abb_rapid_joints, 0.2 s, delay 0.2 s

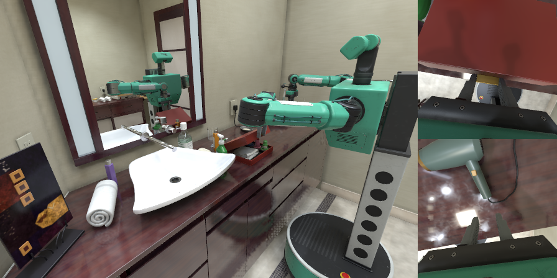R joints 105 74 -97 106 -84 95 -140, 524 -448 179, 1 0 -100, -12 -99 0, 35. L joints 103 55 -99 131 -89 85 -107, 446 210 147, 11 0 -99, -6 -100 0, 44. Torso joints 591. Base. Camera -49 1236 569, 61 -70 -37, -77 -64 -4
T_ROB_R: MoveAbsJ [104.7,73.6,-97.4,106.0,-84.4,94.8,-140.5], vmax, fine, tool0;
T_ROB_R: g_MoveTo 34.7;
T_ROB_L: MoveAbsJ [103.4,54.6,-98.8,131.3,-88.8,84.8,-107.1], vmax, fine, tool0;
T_ROB_L: g_MoveTo 44.0;
Set_torso [590.6];
Set_base [0.0,0.0,0.0];

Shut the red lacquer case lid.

T_ROB_R: MoveAbsJ [104.8,73.6,-97.3,106.0,-84.4,94.9,-140.5], vmax, fine, tool0;
T_ROB_L: MoveAbsJ [95.8,55.8,-104.6,137.1,-102.6,80.1,-101.0], vmax, fine, tool0;
T_ROB_L: g_MoveTo 38.4;
Set_torso [589.6];
Set_base [0.0,-0.1,0.0];
